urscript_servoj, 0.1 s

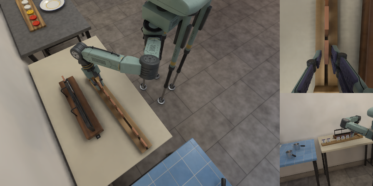R joints -41 111 85 110 -101 -104 31, 673 -53 73, 6 34 -94, 99 -17 0, 24. Torso joints 600. Base. Camera 839 435 864, -33 -30 -90, -67 74 0
servoj([-0.7077, 1.9365, 1.4894, 1.9211, -1.7640, -1.8218, 0.5376])
rq_move(203)
set_torso([0.600])
set_base([0.000, 0.000, 0.0000])

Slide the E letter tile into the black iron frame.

servoj([-0.7087, 1.9263, 1.5002, 1.9308, -1.7512, -1.8105, 0.5310])
set_base([0.000, 0.000, 0.0001])
